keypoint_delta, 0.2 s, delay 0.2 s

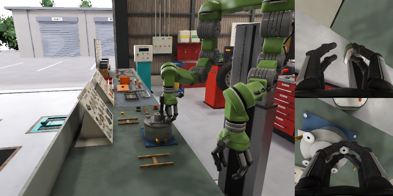R 105 398 969, 0 100 0, 54 0 -84, 0, tips 19 -5 146, 18 6 146, -18 6 146, -18 -5 146. L 274 419 578, 0 100 1, -65 0 76, 37, tips 19 27 146, 18 -26 147, -18 -26 147, -18 27 146. Base. Camera 519, 0 28 96, 100 1 0

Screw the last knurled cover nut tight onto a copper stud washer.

R500500500517499504483500499t500512494i500482491m500480489r500519489 L500500500497500504503500497t500500500i500499500m500500500r500500500 B500500500
